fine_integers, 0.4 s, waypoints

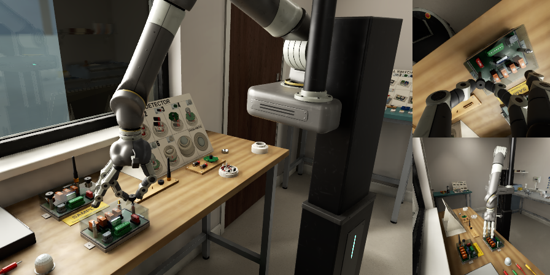R 297 486 95, 5 4 -100, 40 92 5, 16, tips 0 -22 175, 30 100 175, 0 17 178, -30 96 176. Base. Camera -462 858 550, 71 -62 -32, -66 -75 1
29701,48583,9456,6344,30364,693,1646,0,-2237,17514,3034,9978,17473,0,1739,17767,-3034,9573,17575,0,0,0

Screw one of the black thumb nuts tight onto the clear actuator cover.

29701,48583,8456,6347,30361,702,204,0,-658,16909,3034,9952,17488,0,-847,16585,-3034,9549,17580,-3,1,1
